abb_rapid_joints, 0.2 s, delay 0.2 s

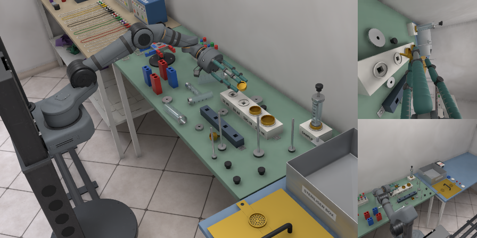R joints -31 36 65 61 -107 77 -19, 740 -233 129, 21 -93 -31, 54 -15 83, 46. Torso joints 663. Base. Camera -47 -1431 1069, 31 74 -60, 87 -47 -13
MoveAbsJ [-31.4,36.2,65.3,60.7,-106.7,77.2,-18.9], vmax, fine, tool0;
g_MoveTo 46.3;
Set_torso [663.4];
Set_base [0.0,0.0,0.0];

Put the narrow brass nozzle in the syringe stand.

MoveAbsJ [-22.7,25.1,76.0,50.8,-117.3,92.0,-47.0], vmax, fine, tool0;
g_MoveTo 36.9;
Set_base [0.0,-0.1,0.0];
